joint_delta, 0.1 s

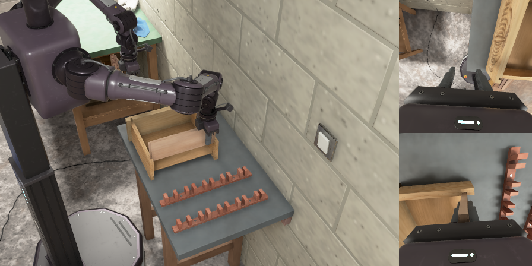R joints 82 45 -109 84 -65 -3 -38, 496 -269 103, -1 0 -100, -22 -98 0, 12. L joints 102 33 -118 116 -67 0 -23, 398 122 196, 0 0 -100, -22 -98 0, 50. Torso joints 847. Base. Camera -290 -1264 1286, 45 59 -67, 80 -60 0

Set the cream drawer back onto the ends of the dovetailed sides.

R469494490493544469498488 L501500501500499502500500 T499 B500500500
